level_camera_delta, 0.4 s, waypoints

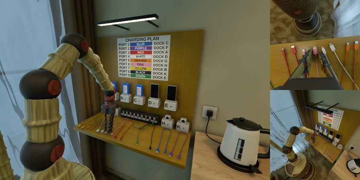R -201 522 853, -9 98 -15, -86 0 51, 27. Base. Camera 552, 0 26 97, 100 0 0

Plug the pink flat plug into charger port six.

R501511500500500500474 B500499500
